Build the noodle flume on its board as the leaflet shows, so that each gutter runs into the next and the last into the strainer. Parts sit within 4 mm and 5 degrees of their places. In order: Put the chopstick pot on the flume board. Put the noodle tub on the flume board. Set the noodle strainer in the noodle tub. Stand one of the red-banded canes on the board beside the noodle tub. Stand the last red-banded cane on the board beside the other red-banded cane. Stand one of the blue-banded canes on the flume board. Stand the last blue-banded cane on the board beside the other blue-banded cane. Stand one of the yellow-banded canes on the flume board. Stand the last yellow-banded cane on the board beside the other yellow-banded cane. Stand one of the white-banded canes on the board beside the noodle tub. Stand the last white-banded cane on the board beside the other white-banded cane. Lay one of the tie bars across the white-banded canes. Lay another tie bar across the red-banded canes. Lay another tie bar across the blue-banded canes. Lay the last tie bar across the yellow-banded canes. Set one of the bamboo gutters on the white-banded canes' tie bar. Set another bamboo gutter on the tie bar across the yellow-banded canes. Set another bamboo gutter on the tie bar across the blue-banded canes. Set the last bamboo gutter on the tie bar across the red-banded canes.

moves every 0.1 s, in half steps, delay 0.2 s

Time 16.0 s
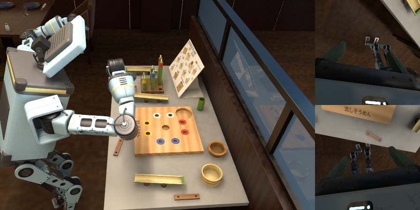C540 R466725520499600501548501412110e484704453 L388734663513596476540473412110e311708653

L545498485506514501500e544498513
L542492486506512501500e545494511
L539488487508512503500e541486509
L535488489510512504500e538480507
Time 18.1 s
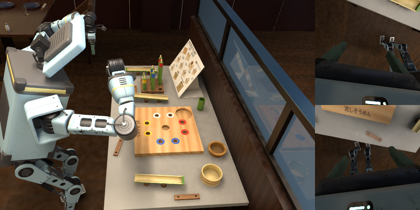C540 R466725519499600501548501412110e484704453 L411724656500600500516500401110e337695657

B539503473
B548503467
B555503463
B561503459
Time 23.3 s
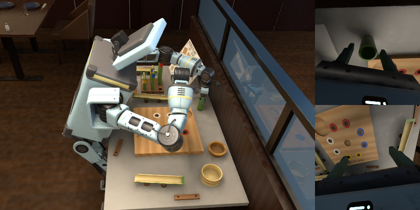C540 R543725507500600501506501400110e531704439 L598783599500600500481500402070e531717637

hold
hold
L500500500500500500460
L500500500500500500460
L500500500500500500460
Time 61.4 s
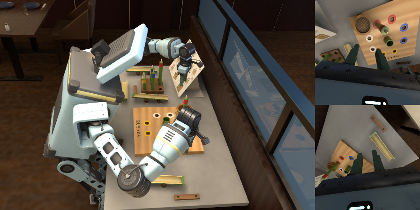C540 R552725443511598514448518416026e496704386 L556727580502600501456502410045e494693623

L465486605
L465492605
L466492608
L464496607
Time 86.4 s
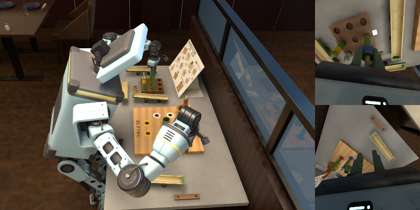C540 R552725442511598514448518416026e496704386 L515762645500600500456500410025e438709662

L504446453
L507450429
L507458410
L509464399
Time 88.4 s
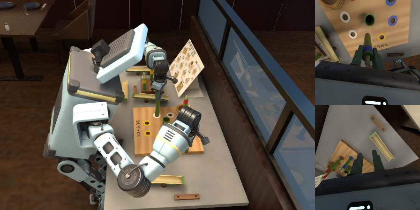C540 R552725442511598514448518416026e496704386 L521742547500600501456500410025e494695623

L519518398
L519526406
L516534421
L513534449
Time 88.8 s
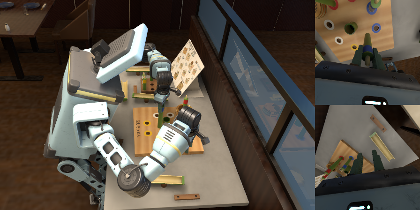C540 R552725442511598514448518416026e496704386 L524745525500600501456500410025e503695603

L506530475
L501518494
hold
hold
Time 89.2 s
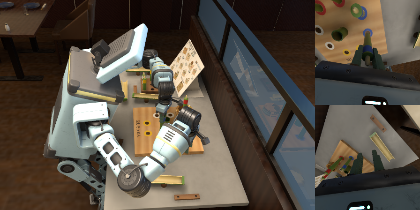C540 R552725442511598514448518416026e496704386 L526752515500600500456500410025e506699591

L500500500
L500502500
L500514500
L499528497
L498536496503500499500
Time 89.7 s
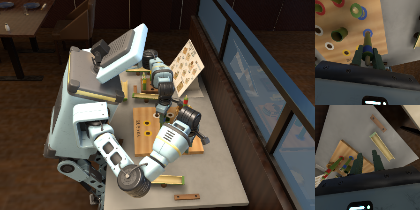C540 R552725442511598514448518416026e496704386 L526754515500600500456500410025e506700591

L499538497
L498538499
L500536500e500512500
L500530500
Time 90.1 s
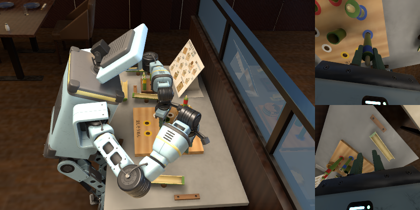C540 R552725442511598514448518416026e496704386 L526762515501600501456502410025e507705590

L499524502
L500514500
hold
hold
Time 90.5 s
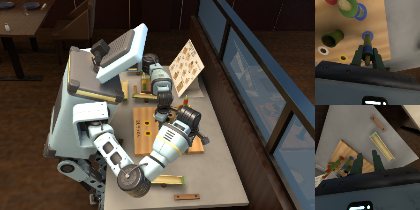C540 R552725442511598514448518416026e496704386 L526767515501600501455501410025e507706590

hold
L500502500500500500517
hold
hold
hold
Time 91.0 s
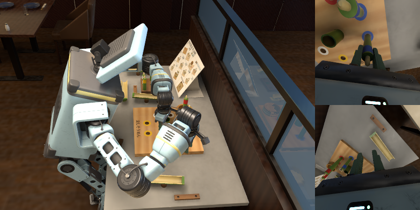C540 R552725442511598514448518416026e496704386 L526767515500600501456501410033e507707590

L500490500
L502474501
L502452501
L500434500
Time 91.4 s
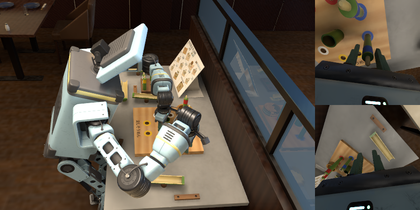C540 R552725442511598514448518416026e496704386 L526766515500600501456501410042e507706590

L499428502
L499438506
L499454528
L497466557e489478552
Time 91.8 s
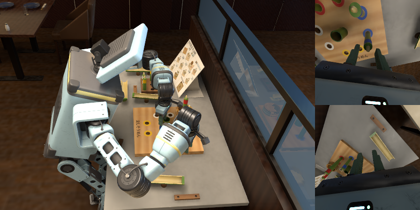C540 R552725442511598514448518416026e496704386 L526752515501600501456501410042e506700590

L498476583498500499503e481484580
L495486598e473494592
L495492606e467500595
L496498608e462504592
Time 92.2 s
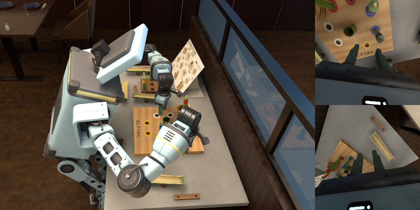C540 R552725442511598514448518416026e496704386 L525745529501600501456501410045e504696601

L497500607e457508588
L497500607e450508587
L497502607499498502500e445506581
L496504608
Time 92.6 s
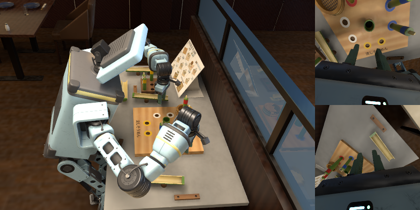C540 R552725442512598514448518416026e496704386 L525745555501600500456501410045e493697626

L498502605
L496510597
L499508577
L499508554
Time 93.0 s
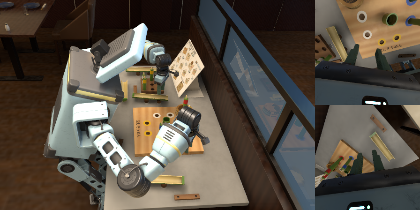C540 R552725442511598514448518416026e496704386 L524745574500600499456499410045e483699638

L499506528
L501504510
hold
L500500500
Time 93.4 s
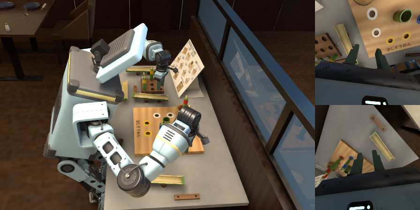C540 R552725442511598514448518416026e496704386 L524747584500600499456499410045e476701645

hold
B500502500
B498508499
B495516499
B493523498
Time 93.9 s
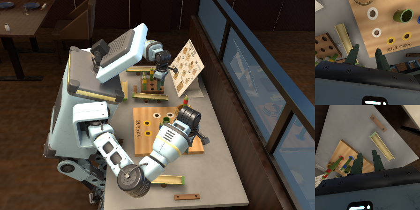C540 R552725443511598514448518416026e496704386 L524747585500600500456500410045e475701645

B491528498
B491531497
B491532497
B491530497
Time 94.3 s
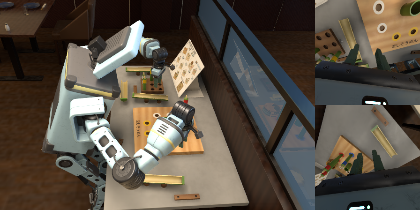C540 R546725452512598514448518417026e491704394 L519747594500600500456500410045e472701653

B492525498
B494519499
B496511499
hold
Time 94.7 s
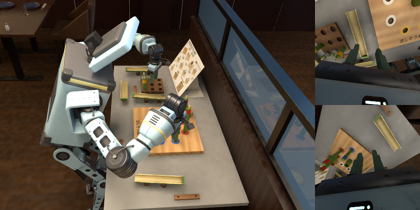C540 R539724462512598513447518417026e483704405 L513747605500600499455500411045e466701664

hold
hold
hold
hold
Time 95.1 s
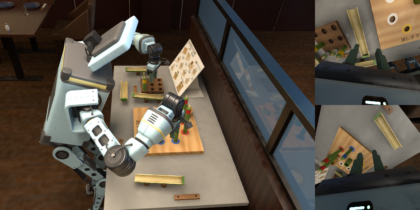C540 R538725463512598514447518417026e482704408 L513747605500600500455500411045e465701667

hold
hold
L500504514
L499508535
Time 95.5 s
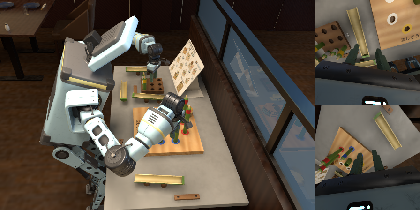C540 R538724463512598514447518417026e482704408 L513747605500600500455500411045e465701667

L497512562
L497516581
L497518592
L496518597
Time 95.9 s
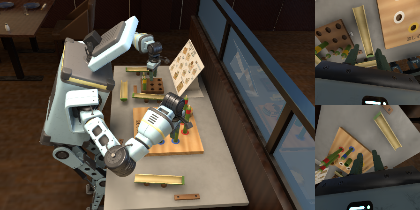C540 R538725463512598514447518417026e482704408 L513749615500600500455500411045e460702670

L496518601e440504531
L498520602
L496518601503498499500
L495520603
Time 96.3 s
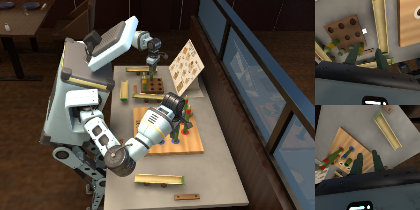C540 R538724463512598514447518417026e482704408 L512753636500600499455499411045e448705678

L496520601
L497520599
L497520592
L496520582e480500506
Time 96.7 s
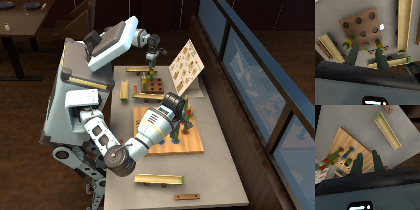C540 R538725463512598514447518417026e482704408 L512757658500600500456500410045e438707681

L498518560
L500514538
L499508516
hold
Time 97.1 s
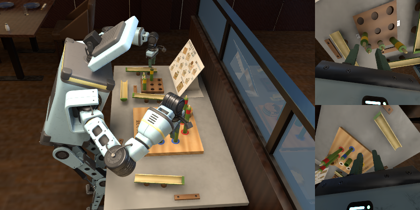C540 R538725463512598514447518417026e482704408 L511761673500600500456500410045e434707683

hold
hold
hold
L504514500
L508530503
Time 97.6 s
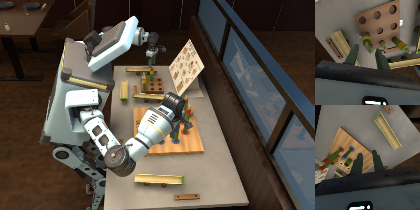C540 R538725463512598514447518417026e482704408 L511762674500600500456500410045e434708683

L506542501
L502548501
L499552502
L499552502
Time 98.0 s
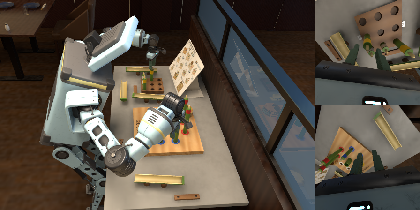C540 R538725463512598514447518417026e482704408 L513768674500600500456500410045e435710682

L500542500
L500530500
L500518500501498498500
hold
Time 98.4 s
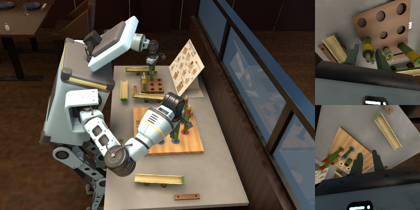C540 R538725463512598514447518417026e482704408 L512778675500600500456500410045e435713682

L500500500500500500500
L500498500500500500460
L500500500500500500460
L500500500500500500460
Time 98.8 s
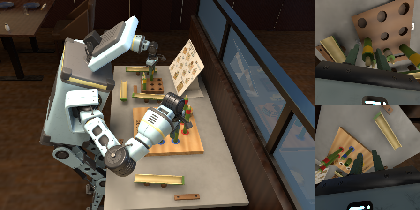C540 R538725463512598514447518417026e482704408 L512780675500600500456500410045e435714682

hold
hold
hold
L500482500
L500464500
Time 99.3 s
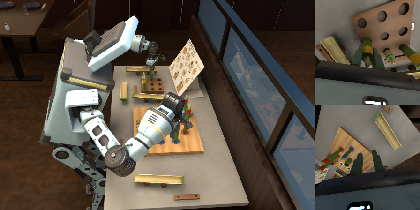C540 R538725463512598514447518417026e482704408 L512780675500600500456500410025e435713682

L501444498e496476502
L499434494
L501434475
L500444451
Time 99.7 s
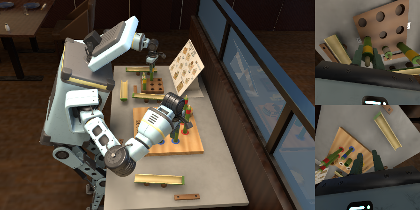C540 R538725463512598514447518417026e482704408 L513771674500600501456501410025e434710683

L503458424
L501470404
L501482392
L501488392e536492487
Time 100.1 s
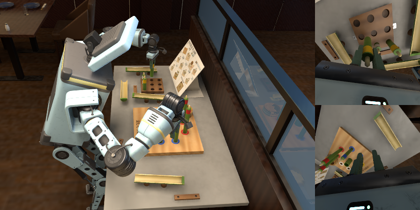C540 R538724463512598514447518417026e482704408 L512761665501600501456501410025e436708682

L500492391e540492485
L498492393e545494481
L498496393e549498479
L500496391e558498470
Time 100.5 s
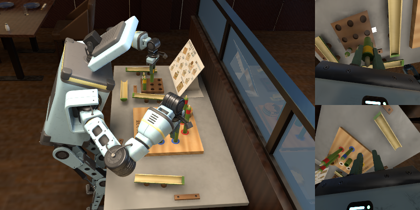C540 R538724463512598514447518417026e482704408 L512758642501600501456501410025e444706679

L497498392e561498467
L497496392e562496461
L497498392e566498454
L497498392497502501500e565498449
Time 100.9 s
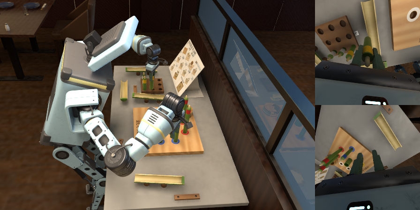C540 R538725463512598514447518417026e482704408 L511757619501600501456501410025e456706673

L495500391e567500443
L497498392e565498437
L495502391e564500427
L497500392e560498422
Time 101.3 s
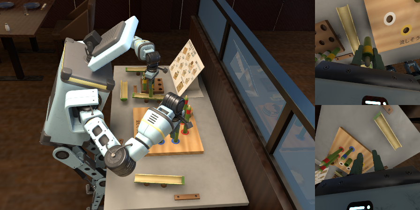C540 R538724463512598514447518417026e482704408 L510756595500600500456501410025e470705662

L497502392500500500500e556498417
L494506393e552502412
L496502394e546500411
L494506393e541504408
